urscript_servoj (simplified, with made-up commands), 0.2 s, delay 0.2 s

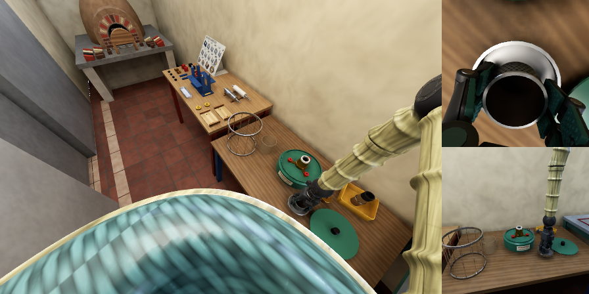R joints 110 -10 4 110 -44 0 45, 594 -123 757, -1 0 -100, 16 -99 0, 64. Torso joints 780. Base. Camera 106 49 1621, 46 40 -79, 66 -75 0
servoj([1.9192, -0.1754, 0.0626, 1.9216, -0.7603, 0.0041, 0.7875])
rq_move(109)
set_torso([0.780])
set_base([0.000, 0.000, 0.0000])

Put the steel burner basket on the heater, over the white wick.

servoj([1.9739, -0.1552, 0.0849, 1.9579, -0.7590, -0.0220, 0.7760])
rq_move(131)
set_base([0.000, 0.000, 0.0003])
